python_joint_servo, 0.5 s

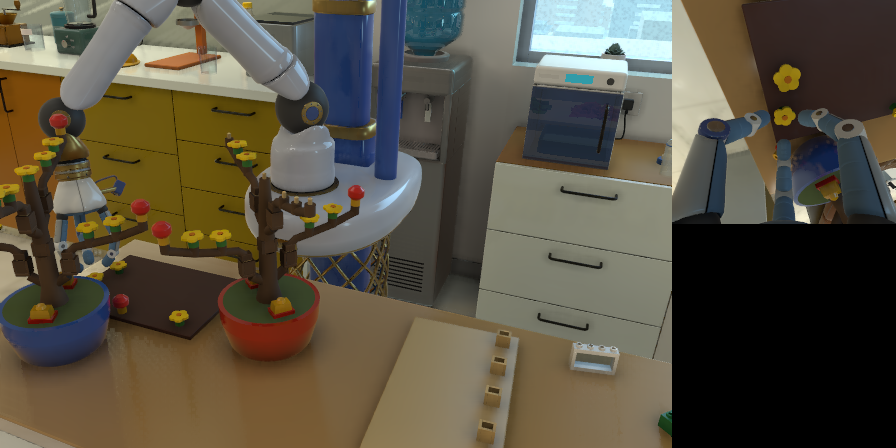R joints 41 35 6 104 16 42 -100, 474 -221 54, 15 19 -97, 58 78 24, 38, tips 0 -27 146, 23 14 147, -23 13 147. Torso joints 503. Base. Camera 1198 559 585, -84 -35 -42, -39 92 1
arm.servo_j([0.708, 0.616, 0.113, 1.811, 0.271, 0.729, -1.752])
arm.gripper.move(0.038)
arm.move_thumb(0.000, -0.027, 0.146)
arm.move_index(0.023, 0.014, 0.147)
arm.move_middle(-0.023, 0.013, 0.147)
torso.move(0.503)
base.move(0.000, 0.000, 0.000)

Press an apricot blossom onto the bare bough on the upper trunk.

arm.servo_j([0.703, 0.670, 0.123, 1.809, 0.275, 0.681, -1.760])
